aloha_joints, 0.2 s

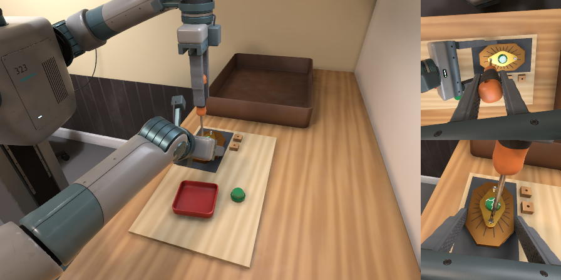R joints 77 50 -79 115 -82 45 -21, 583 -67 829, 16 76 -63, 98 -20 0, 88. L joints 111 5 -87 79 -71 98 -110, 585 -73 988, 0 0 -100, 12 99 0, 33. Torso joints 522. Base. Camera 674 -622 1256, -10 81 -58, 99 11 -2
[1.933, 0.083, -1.520, 1.383, -1.235, 1.713, -1.927, 0.26, 1.337, 0.880, -1.377, 2.014, -1.430, 0.791, -0.358, 0.68, 0.522, 0.000, 0.000, 0.000]

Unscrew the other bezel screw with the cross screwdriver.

[1.973, 0.088, -1.589, 1.389, -1.183, 1.661, -1.317, 0.00, 1.336, 0.881, -1.376, 2.016, -1.431, 0.788, -0.357, 0.61, 0.521, 0.000, 0.000, 0.000]
